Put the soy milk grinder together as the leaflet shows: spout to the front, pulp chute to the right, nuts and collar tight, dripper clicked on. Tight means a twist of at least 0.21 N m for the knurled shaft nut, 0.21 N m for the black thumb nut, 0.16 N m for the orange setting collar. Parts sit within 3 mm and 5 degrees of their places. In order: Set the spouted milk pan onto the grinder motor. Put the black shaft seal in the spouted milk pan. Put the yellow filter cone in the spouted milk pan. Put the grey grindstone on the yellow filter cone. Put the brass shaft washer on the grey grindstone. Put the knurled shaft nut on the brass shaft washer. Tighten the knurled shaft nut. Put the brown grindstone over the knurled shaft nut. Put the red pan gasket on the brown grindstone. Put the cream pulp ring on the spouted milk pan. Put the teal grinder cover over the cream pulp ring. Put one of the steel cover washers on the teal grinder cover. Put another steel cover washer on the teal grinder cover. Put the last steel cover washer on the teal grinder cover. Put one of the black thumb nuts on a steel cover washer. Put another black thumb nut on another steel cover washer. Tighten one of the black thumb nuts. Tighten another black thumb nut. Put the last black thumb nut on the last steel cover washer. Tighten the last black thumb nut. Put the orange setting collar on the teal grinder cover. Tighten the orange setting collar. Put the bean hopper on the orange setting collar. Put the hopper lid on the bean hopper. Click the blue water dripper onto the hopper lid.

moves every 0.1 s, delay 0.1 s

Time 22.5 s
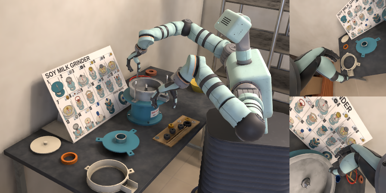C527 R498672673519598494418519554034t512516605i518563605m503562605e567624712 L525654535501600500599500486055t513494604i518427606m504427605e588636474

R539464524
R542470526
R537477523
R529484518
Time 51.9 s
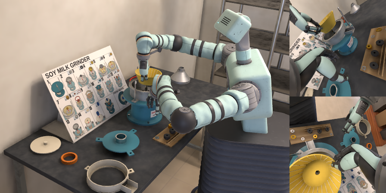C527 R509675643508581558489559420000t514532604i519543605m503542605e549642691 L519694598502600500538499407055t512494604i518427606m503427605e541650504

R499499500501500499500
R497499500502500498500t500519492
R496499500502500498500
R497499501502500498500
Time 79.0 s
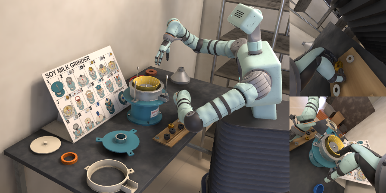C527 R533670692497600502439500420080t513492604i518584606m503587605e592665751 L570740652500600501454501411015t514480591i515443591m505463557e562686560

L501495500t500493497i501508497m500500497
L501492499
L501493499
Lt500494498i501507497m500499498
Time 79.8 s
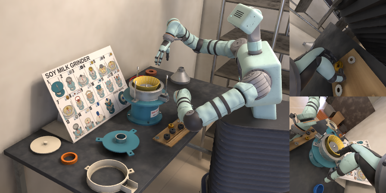C527 R533670692497600502439500420080t513492604i518584606m503587605e593665751 L570738652500600501454501411015t514480591i514442592m505462553e561685560

L501505500
hold
Lt500497499i501505498
hold
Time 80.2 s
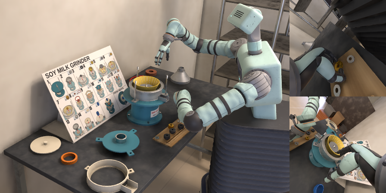C527 R533670692497600502439500420080t513492604i518584606m503587605e593665751 L570739652500600501454501411015t514480591i514442592m505462554e561686561

hold
Lt500498499i500502499
Lt500500499i499500500
Lt500501500i500499500
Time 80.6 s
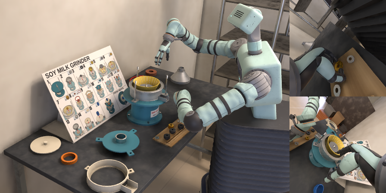C527 R533670692497600502439500420080t513492604i518584606m503587605e593665751 L570739652500600501454501411015t514480591i514442592m505462554e561686561

Lt500502500i500498500
Lt500503500i500497500
Lt499504500i499495500m500500501
Lt499505500i499494500m500501504
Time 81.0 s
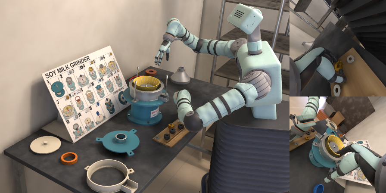C527 R533670692497600502439500420080t513492604i518584606m503587605e592665751 L570739652500600501454501411020t514483591i514439592m505462554e561686561

L501497499m500500505
L501490499500499500500t500502500m500500505
L501482499500496500500m500500504
L500482500500488500500
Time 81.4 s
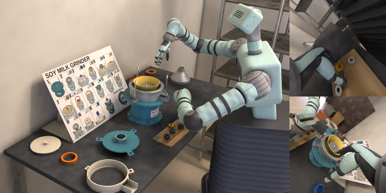C527 R533670692497600502439500420080t513492604i518584606m503587605e592665751 L570735652500600501456501410025t513487591i513435592m505463560e561683560

L501486500500481500500m500500502
L501490500500480500500m500500501
L501493499499482500500
L501496499500489500500
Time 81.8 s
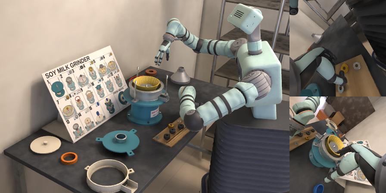C527 R533670692497600502439500420080t513492604i518584606m503587605e593665751 L570731652500600500483500401025t513487591i513435592m505463562e561683557

hold
hold
L500508500499498500500
L500518501499495500500
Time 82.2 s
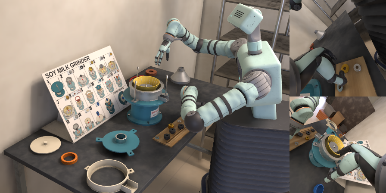C527 R533670692497600502439500420080t513492604i518584606m503587605e592665751 L570733652500600500488500401025t513487591i513435592m505463562e562684557

L501519501
L501515500
L501508499
hold
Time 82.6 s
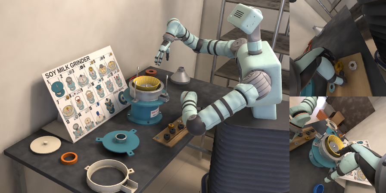C527 R533670692497600502439500420080t513492604i518584606m503587605e592665751 L570739653500600499491500400025t513487591i513435591m505463562e564688557

hold
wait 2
Lt500495500i500505500
L501500499
Li501505500
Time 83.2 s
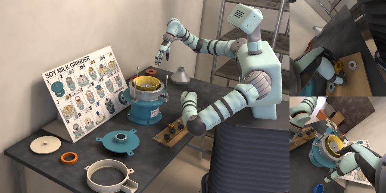C527 R533670692497600502439500420080t513492604i518584606m503587605e592665751 L570739653500600500491500400021t513484591i514438591m505463562e564688557

Li501505501
hold
Lt500499500i500505501
Lt501497500i500505500
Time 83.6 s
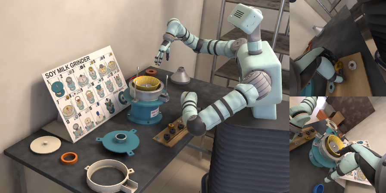C527 R533670692497600502439500420080t513492604i518584606m503587605e592665751 L570739653500600500491500400016t513482591i514442591m505463562e564688557

Lt501497500i500505500
Lt500501500i500501500
Lt500498499i500503499m500500499
Lm500500498
Lt501496499i501504499m500500497
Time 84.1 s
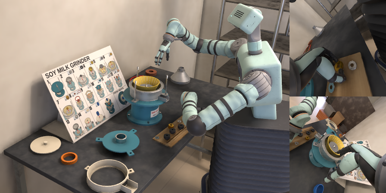C527 R533670692497600502439500420080t513492604i518584606m503587605e592665751 L570740653500600500491500400014t514480591i514444591m505463561e564688557

Lt500496499
Li501505499m500500498
Li501506498m500500498
L501496500t500495498m500500497
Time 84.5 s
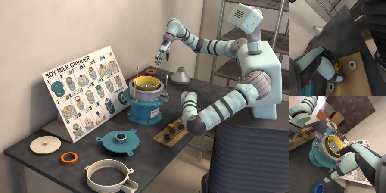C527 R533670692497600502439500420080t513492604i518584606m503587605e592665751 L570739652500600499491500400014t514480591i515444591m505463558e564688557

L501493499
L501492499t500494497i501507497m500500498
Lt500493497i501509497m500500498
hold
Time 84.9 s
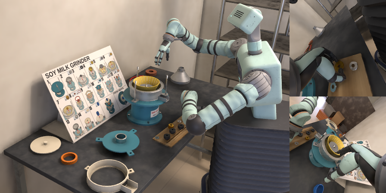C527 R533670692497600502439500420080t513492604i518584606m503587605e592665751 L570737652500600499491499400013t514479591i515444592m505463555e564687557

hold
L500492500t500492497m500499498
L500486499
L499479498
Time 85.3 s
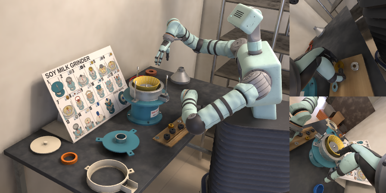C527 R533670692497600502439500420080t513492604i518584606m503587605e592665751 L570735652500600499491499400014t514479591i514444592m505462553e563686557

L497473497500499499500
L492468493
L487463490500499498500
L483462489500499498500
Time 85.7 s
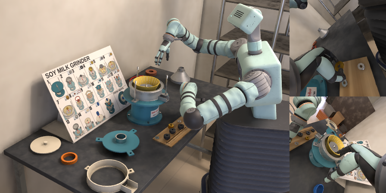C527 R533670692497600502439500420080t513492604i518584606m503587605e593665751 L566721650502600499492500400014t514479591i514444592m505462553e559676554

L481462490500499498500
L479464490500499497500
L477465491500499497500
L475465492500499497500
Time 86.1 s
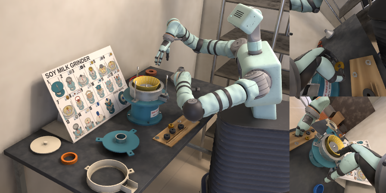C527 R533670692497600502439500420080t513492604i518584606m503587605e593665751 L557706645506600500494500400014t514479591i514444592m505462553e557663549

L473466493499498497500
L472468496499498497500
L470470498500498497500
L468472501500498497500
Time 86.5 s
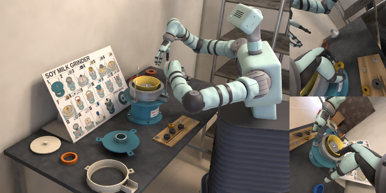C527 R533670691497600502439500420080t513492604i518584606m503587605e593665751 L544692643511599500496500400014t514479591i514444592m505462553e556654550

L467474504500498497500
L466478508500498497500
L465483513500498497500
L465489518500497497500i502510496
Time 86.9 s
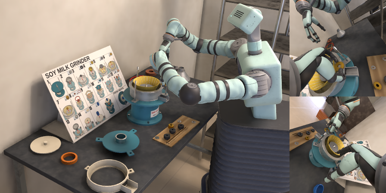C527 R533670691497600502439500420080t513492604i518584606m503587605e593665751 L528682646517599500499500400014t514479591i514444592m505462553e552650559

L466495522500497497500
L468504525500497497500
L473511526500497497500
L483516520500498498500
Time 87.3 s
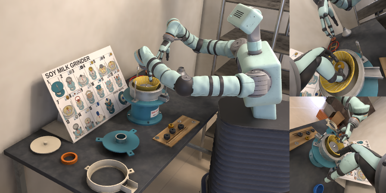C527 R533670692497600502439500420080t513492604i518584606m503587605e593665751 L514683657523597501503501400014t514479591i515444593m505462553e549650578

L492518511
L497512504500499501500
hold
hold
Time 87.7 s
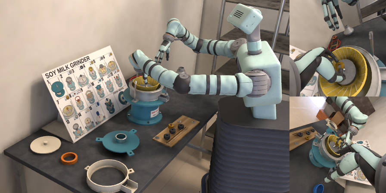C527 R533670692497600502439500420080t513492604i518584606m503587605e593665751 L511689660524597501504500400014t514479591i515444593m505462553e550653584

hold
L502499499500500498500
L501499499500500496500
L501502499
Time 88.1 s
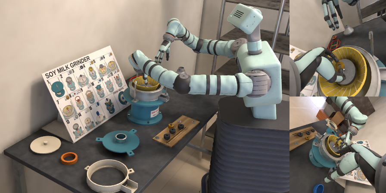C527 R533670692497600502439500420080t513492604i518584606m503587605e593665751 L511689660527596501504500400014t514479591i515444593m505462553e550653585

L502505499
L502507499
L501508499
L501507499
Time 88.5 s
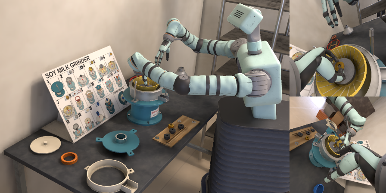C527 R533670692497600502439500420080t513492604i518584606m503587605e593665751 L511692660527596501504500400014t514479591i515444593m505462553e550655585

L502506499
L502503499
hold
hold
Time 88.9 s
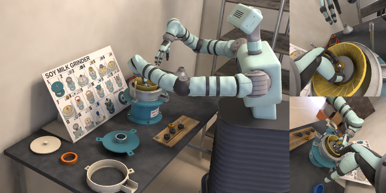C527 R533670692497600502439500420080t513492604i518584606m503587605e593665751 L511695660527596501504500400014t514479591i515444593m505462553e550656585

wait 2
Lt500496499i500505498
L502499499500499500500t499500500i500501500
Lt500501500i500499500
L501498498500500500500t500502500i500498500
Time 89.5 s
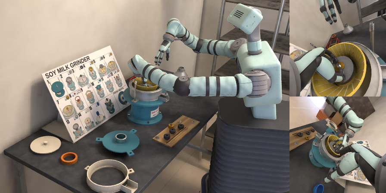C527 R533670692497600502439500420080t513492604i518584606m503587605e593665751 L511695660527596501505500400014t513480592i515444593m505462553e550656585

Lt500503500i500497500
Lt500507500i499492499m500501504
Lt500505499i499492499m500502506
L502496499m500501506
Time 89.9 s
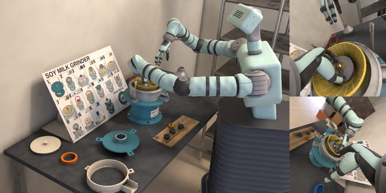C527 R533670692497600502439500420080t513492604i518584606m503587605e593665751 L511695660527596501505500400023t513486591i514437592m505463556e550656585

L502484499m500500505
L502471499m500500504
L502468499
L501471499i500501500
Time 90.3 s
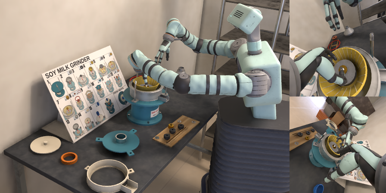C527 R533670692497600502439500420080t513492604i518584606m503587605e593665751 L511685660527596501505500400025t513486591i514435592m505464562e550651585

L501482499
hold
L502498499
hold
hold
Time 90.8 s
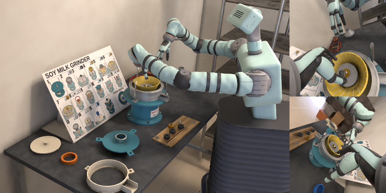C527 R533670692497600502439500420080t513492604i518584606m503587605e593665751 L511681660527596501505500400024t513486591i514436592m505464562e550649585

Lt500501503i500497504m500500504
Lt501507510i501489511m499495519
Lt500516513i503481512m499476537
Lt500521509i504481507m501456537
Lm501456523
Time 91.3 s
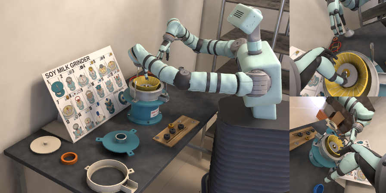C527 R533670692497600502439500420080t513492604i518584606m503587605e593665751 L511681660527596501505500400048t514497602i515419604m505453591e550649585

Lt499508500i503498501m501468507
Lt499504499i503498500m500483500
hold
hold
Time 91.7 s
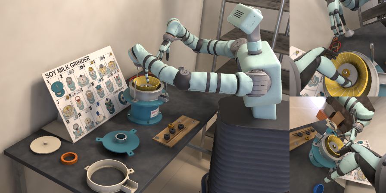C527 R533670692497600502439500420080t513492604i518584606m503587605e593665751 L511681660527596501505500400081t513509603i519412604m505412605e550649585

Lt500501500m500499500
hold
hold
R497498510499502501500 L508492492500505502500t500494501i500504501m500502500
R491499523497505502500 L517486484500509505500t500488501i500510501m500508500
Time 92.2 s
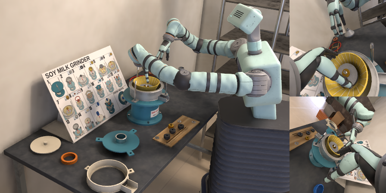C527 R532670693497600501438499421080t513492604i518584606m503587605e593665752 L512680659526597500502500400081t513509603i520412604m505410605e549649584

R487499535496507502500 L527480476500512507500t500484501i500515501m500512500e499492467
R484498544496508503500 L536478469501515507500t500487500i500512500m500512500e501491460
R482498547497508503500 L540483464501516507500t500488500i500511500m500512500
R481498548497508503500 L541492462501516507500t500493500i500506500m500512500
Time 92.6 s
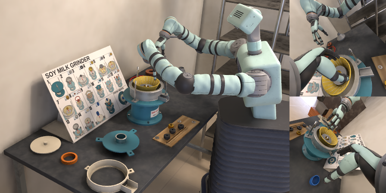C527 R524670711493600495430492429080t513492604i518584606m503587605e599666756 L526672647514599497481500402054t513493604i520428605m505424605e551646565

R481499548497508503500 L539509464502515506500t500494500i500505500m500507500
R482499546497508504500 L534526468502514505500t500497500i500504500m500505500
R485499538497507504500 L526539475501512504500t500498500i500501500m500501500
R489499528498506503500 L519547483501509502500t500493500i500503500m500503500
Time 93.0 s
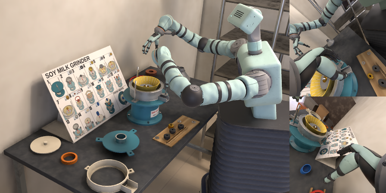C527 R516670731488599490423484438080t513492604i518584606m503587605e601666758 L540683634503600498462499408042t513487604i520433605m505432605e556654549

R494499515 L514552488501506501500t500499500i500501500m500501500
L510553491501504501500t500494499i500504499m500504499
L507554493501504501500t500503500i500501500m500501500
L505553495500503501500i500499500
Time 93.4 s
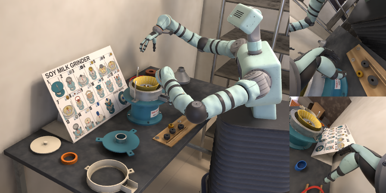C527 R514671735486599490422483440080t513492604i518584606m503587605e601665758 L545707630501600500455500411035t513483604i520436605m505435605e561669545

L504548497500502501500
L503540499i500499500
L502528499500500501500
L501517499
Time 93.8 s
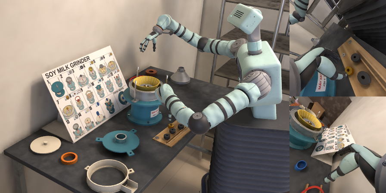C527 R514671735486599490422483440080t513492604i518584606m503587605e601665758 L546725630501600500453500412040t513487604i520434605m505435605e565680546

L501507499500500501500
hold
hold
hold
hold
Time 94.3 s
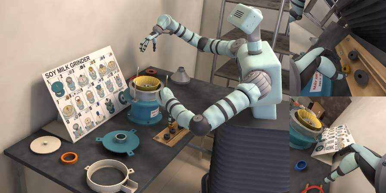C527 R514671735486599490422483440080t513492604i518584606m503587605e601665758 L546727630500600499453499412040t513487604i520434605m505435605e565681546

L500507500
L499516500501500500500
L500516500
L501513499
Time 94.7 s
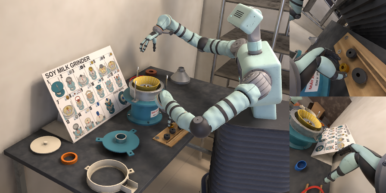C527 R514671735486599490422483440080t513492604i518584606m503587605e601665758 L545733630500600500453500412040t513487604i520434605m505435605e566684547

L501507499
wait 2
Lt500497500i500503500m500503500
Lt500495500i500505500m500505500
Lt500495500m500505500
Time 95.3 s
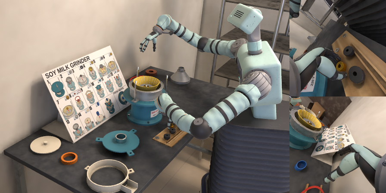C527 R514671735486599490422483440080t513492604i518584606m503587605e601665758 L545735630500600500453500412037t513486604i520436605m505436605e567686547

Lt500495500i500505500m500505500
Lt500496500i500505500m500505500
Lt500496500i500505500m500505500
Lt500496500i500505500m500505500
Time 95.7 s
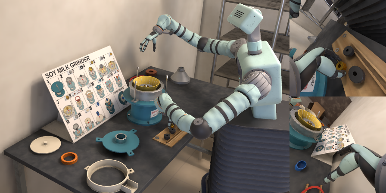C527 R514671735486599490422483440080t513492604i518584606m503587605e601665758 L545735630500600500453500412026t513481605i520442605m505442605e567686547

Lt500495500i500505500m500505500
Lt500499500i500501500m500501500
Lt500493498i499502499m500503498
Lt501487496i499505498m500506497
Lt501483495i499507498m500508497
Li499507498m500508497
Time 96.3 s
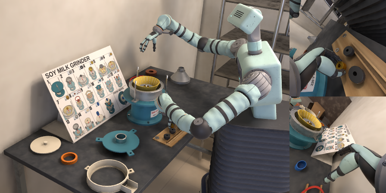C527 R514671735486599490422483440080t513492604i518584606m503587605e601665758 L545735630500600500453500412021t513478604i520445605m505445605e567686547

Li499508498m500509497
hold
hold
L501485500500499500500
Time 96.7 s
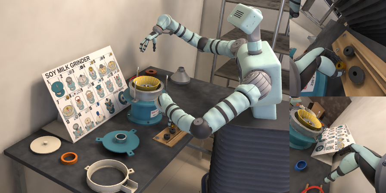C527 R514671735486599490422483440080t513492604i518584606m503587605e601665758 L545735630500600500453500412020t513478604i520446605m506445605e567686547

L501469500500498500500
L500456500500496500500
L499448500500494500500
L499444502500491500500
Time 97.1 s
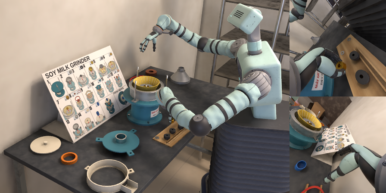C527 R514671735486599490422483440080t513492604i518584606m503587605e601665758 L545721630500600500458500409020t513478604i520446605m506445605e564676544

L497443503500488500500
L495444504500485499500
L493445506500481499500
L491448509500476500500
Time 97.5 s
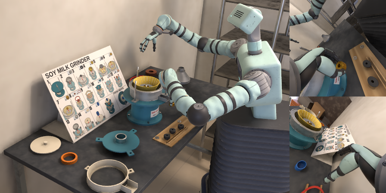C527 R514671735486599490422483440080t513492604i518584606m503587605e601665758 L543696632500600500477500403020t513478604i520446605m506445605e560660542

L488452512501471500500
L486461513501469500500
L486470513500468500500
L485477513500467500500
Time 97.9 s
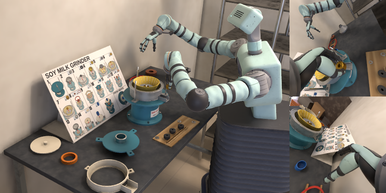C527 R514671735486599490422483440080t513492604i518584606m503587605e601665758 L537677637500600500521500402020t513478604i520446605m506445605e558646545

L485483514500467501500
L485489514500467501500
L485493514501468501500
L484497514500468501500
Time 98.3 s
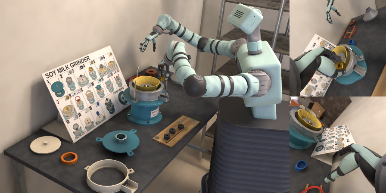C527 R514671735486599490422483440080t513492604i518584606m503587605e601665758 L529671643500600500566499425020t513478604i520446605m506445605e555636554

L485500514500467500500
L485502514500467500500
L485504514500468501500
L485507513500468501500
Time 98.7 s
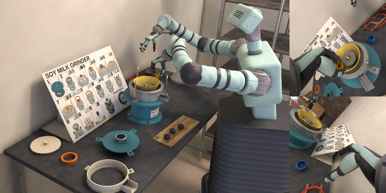C527 R514671735486599490422483440080t513492604i518584606m503587605e601665758 L522672650501600500594499465020t513478604i520446605m506445605e552629569

L486509513499467501500
L486510512499467501500
L487512512500468501500
L488514511500469501500
